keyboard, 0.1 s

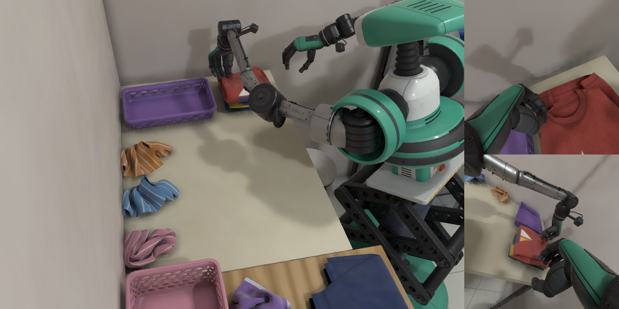R 222 875 1350, -27 96 4, -96 -27 8, 36, tips 15 21 124, 21 72 125, 4 72 125, -13 72 122, -27 75 109. L -17 939 1397, 12 96 -25, 44 -28 -85, 0, tips 15 -43 122, 21 -56 125, 4 -55 124, -13 -52 122, -28 -54 110. Base. Camera 1772, 0 69 72, 100 0 0

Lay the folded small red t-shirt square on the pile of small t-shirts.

R> x1 L> a1 r5 i1 e2 j1 little 0 1 0
